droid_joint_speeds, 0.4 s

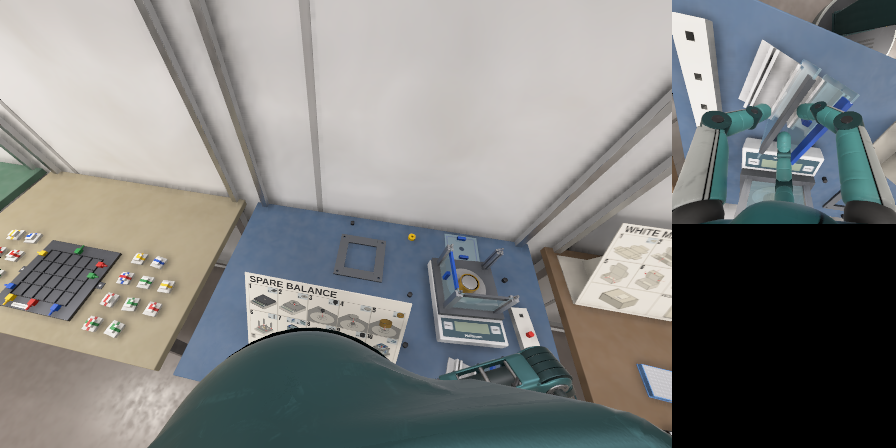R joints 95 17 89 -23 -74 -143, 3 -443 113, 0 1 -100, 66 75 1, 36, tips 0 -26 152, 23 13 152, -23 13 152. Torso joints 839. Base. Camera 100 -23 875, 56 -18 -81, -30 -95 0

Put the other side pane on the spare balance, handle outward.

[0.00, 0.00, 0.00, 0.00, 0.00, 0.00, 0.81, 0.000, 0.010, 0.000, -0.011, -0.006, 0.000, 0.010, -0.005, 0.000, 0.000, 0.000, 0.000, 0.000]
